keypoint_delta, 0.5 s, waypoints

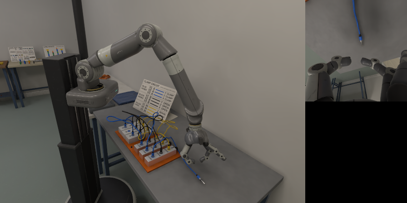R 242 627 668, 13 96 -23, 98 -9 18, 25, tips 0 -25 158, 30 125 157, 0 23 160, -30 124 157. Base. Camera 1619, 1 41 91, 100 -3 0

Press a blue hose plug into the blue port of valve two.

R556541468476505537470513557t500500500i500500501m500500500r500500500 B500500500
